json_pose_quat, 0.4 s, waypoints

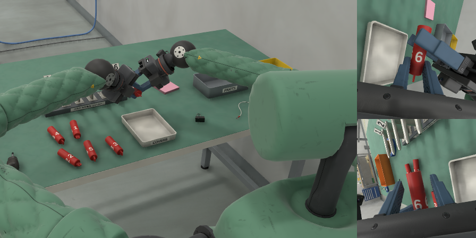R 986 43 151, 20 77 -60, 13 -63 -76, 49. L 944 34 157, 47 -65 -60, 12 -63 77, 23. Camera -316 383 911, 78 -31 -54, -32 -94 8
{"right": {"position": [0.986, 0.043, 0.151], "rotation": [0.428, -0.896, -0.016, -0.119], "gripper": 0.049}, "left": {"position": [0.944, 0.034, 0.157], "rotation": [0.401, 0.881, 0.156, 0.196], "gripper": 0.023}}

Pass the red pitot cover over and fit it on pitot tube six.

{"right": {"position": [0.987, 0.042, 0.150], "rotation": [0.430, -0.895, -0.012, -0.118], "gripper": 0.013}, "left": {"rotation": [0.399, 0.882, 0.158, 0.193], "gripper": 0.000}}
